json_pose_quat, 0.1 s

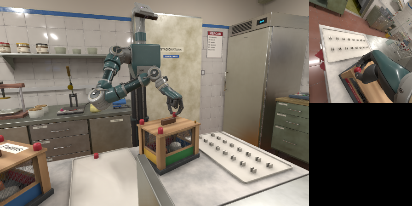R 420 73 192, 1 -1 -100, 71 71 0, 15, tips 15 30 124, 24 60 126, 6 60 125, -10 43 56, -22 42 51. Base. Camera 1166 -285 406, -93 31 -19, 32 95 -2
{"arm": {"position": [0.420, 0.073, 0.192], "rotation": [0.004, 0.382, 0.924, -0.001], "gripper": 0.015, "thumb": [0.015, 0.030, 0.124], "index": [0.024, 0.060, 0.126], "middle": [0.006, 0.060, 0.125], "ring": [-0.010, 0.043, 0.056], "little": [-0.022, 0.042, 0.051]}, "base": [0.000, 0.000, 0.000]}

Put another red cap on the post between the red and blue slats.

{"arm": {"position": [0.420, 0.073, 0.191], "gripper": 0.019, "thumb": [0.015, 0.028, 0.124], "index": [0.025, 0.062, 0.126], "middle": [0.007, 0.063, 0.125], "ring": [-0.010, 0.044, 0.056], "little": [-0.022, 0.042, 0.050]}}
